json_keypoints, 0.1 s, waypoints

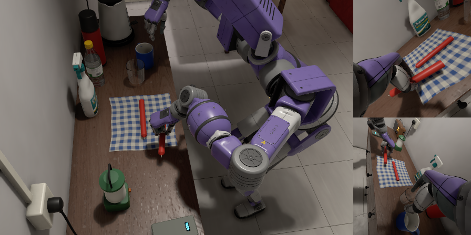R 400 -322 212, 3 -2 -100, 79 61 1, 28, tips 15 15 125, 15 74 125, 6 43 74, -10 40 66. L 486 46 59, 0 0 -100, -95 31 0, 8, tips 15 -30 124, 15 -61 125, 7 -44 63, -10 -42 56. Base. Camera 654 746 985, -20 -62 -76, -95 30 0
{"right": {"points": [396.1, -319.5, 332.0, 381.0, -336.8, 211.8, 419.4, -307.5, 212.4], "thumb": [15.2, 15.3, 124.7], "index": [15.2, 73.9, 125.5], "middle": [6.1, 43.3, 74.3], "ring": [-10.2, 40.0, 66.2]}, "left": {"points": [486.7, 46.0, 179.0, 473.1, 50.5, 59.1, 499.6, 41.9, 59.0], "thumb": [14.8, -29.6, 124.1], "index": [15.5, -60.9, 125.2], "middle": [7.0, -44.1, 63.1], "ring": [-10.1, -42.4, 55.9]}, "base": [0.0, 0.0, 0.000]}

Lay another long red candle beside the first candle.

{"right": {"points": [381.3, -295.1, 302.0, 372.7, -314.5, 181.7, 401.4, -279.7, 182.5], "thumb": [15.1, 18.8, 124.7], "index": [15.2, 74.0, 125.2], "middle": [6.1, 43.4, 74.3], "ring": [-9.9, 40.2, 66.1]}, "left": {"points": [490.4, -7.3, 179.0, 481.2, -4.0, 59.0, 499.9, -11.0, 59.1], "thumb": [16.7, -47.9, 118.4], "index": [18.5, -42.9, 118.7], "middle": [6.9, -44.1, 63.0], "ring": [-10.0, -41.7, 56.3]}, "base": [0.1, -0.2, 0.000]}
